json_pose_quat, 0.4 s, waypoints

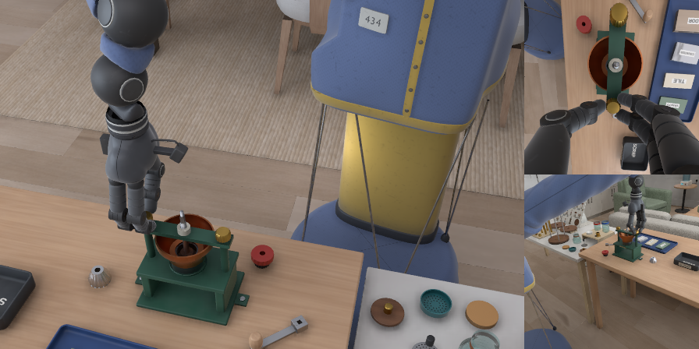R 749 -256 185, 0 0 -100, 99 17 0, 17, tips 0 -20 176, 15 19 178, -15 19 178. Camera 1332 227 925, -68 -31 -67, -41 91 0
{"arm": {"position": [0.749, -0.256, 0.185], "rotation": [0.002, -0.646, -0.763, 0.001], "gripper": 0.017, "thumb": [0.000, -0.020, 0.176], "index": [0.015, 0.019, 0.178], "middle": [-0.015, 0.019, 0.178]}}

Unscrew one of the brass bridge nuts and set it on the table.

{"arm": {"position": [0.749, -0.258, 0.185], "rotation": [0.002, -0.341, -0.940, 0.000], "gripper": 0.000, "thumb": [0.000, -0.009, 0.173], "index": [0.015, 0.010, 0.176], "middle": [-0.015, 0.010, 0.175]}}
